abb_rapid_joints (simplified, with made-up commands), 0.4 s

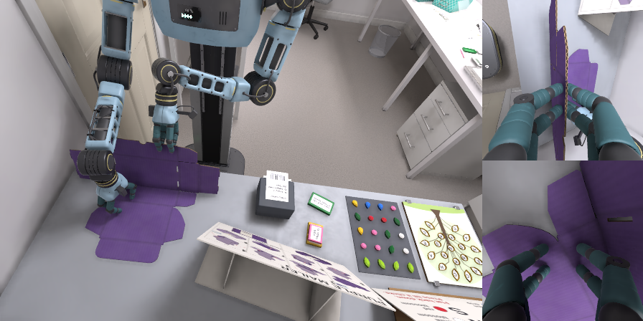R joints 26 7 -15 61 13 -85 -146, 512 -217 798, -1 0 -100, -91 41 0, 39, tips 18 -28 131, 19 28 131, -19 29 131, -19 -28 131. L joints 18 -5 -62 102 -12 -102 -120, 390 -76 960, 48 1 -88, 88 1 48, 0, tips 18 8 131, 19 -6 130, -19 -6 130, -19 8 131. Torso joints 817. Base. Camera 860 129 1582, -59 4 -81, -8 99 10
T_ROB_R: MoveAbsJ [26.3,6.9,-15.4,60.6,12.9,-85.2,-145.9], v10, fine, tool0;
T_ROB_R: g_MoveTo 39.5;
T_ROB_R: Set_thumb [18.4,-27.7,130.8];
T_ROB_R: Set_index [18.6,28.0,131.3];
T_ROB_R: Set_middle [-18.6,28.7,131.0];
T_ROB_R: Set_ring [-18.6,-28.0,130.8];
T_ROB_L: MoveAbsJ [18.4,-5.0,-62.4,102.1,-12.1,-101.8,-120.0], v10, fine, tool0;
T_ROB_L: g_MoveTo 0.0;
T_ROB_L: Set_thumb [18.3,8.4,130.8];
T_ROB_L: Set_index [18.6,-5.8,130.0];
T_ROB_L: Set_middle [-18.6,-6.3,129.5];
T_ROB_L: Set_ring [-18.6,8.2,130.6];
Set_torso [816.9];
Set_base [0.0,0.0,0.0];

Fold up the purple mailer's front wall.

T_ROB_R: MoveAbsJ [25.0,7.1,-14.9,63.2,12.7,-86.0,-144.3], v30, fine, tool0;
T_ROB_R: g_MoveTo 61.9;
T_ROB_R: Set_thumb [18.4,-43.7,131.8];
T_ROB_R: Set_index [18.6,45.8,131.3];
T_ROB_R: Set_middle [-18.6,47.7,131.0];
T_ROB_R: Set_ring [-18.6,-45.1,131.8];
T_ROB_L: MoveAbsJ [10.8,1.3,-77.0,105.8,-28.0,-97.2,-107.6], v200, fine, tool0;
T_ROB_L: Set_thumb [18.3,0.2,127.1];
T_ROB_L: Set_index [18.6,6.3,124.2];
T_ROB_L: Set_middle [-18.6,0.6,127.0];
T_ROB_L: Set_ring [-18.6,-2.7,125.5];
Set_base [-0.1,0.0,0.0];
